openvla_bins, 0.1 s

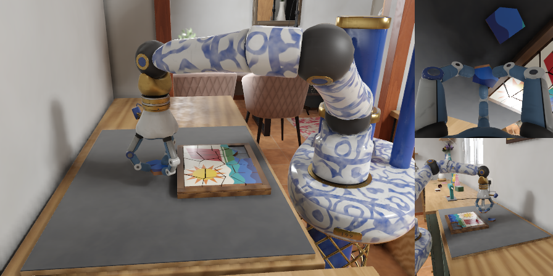R -109 73 789, 0 92 38, 99 -6 15, 36, tips 0 -27 132, 22 12 132, -23 12 132. Base. Camera 407, 0 -93 -37

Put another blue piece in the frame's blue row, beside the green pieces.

147 123 137 127 96 115 38 128 128 128 128 128 128 128 128 128 128 128 128
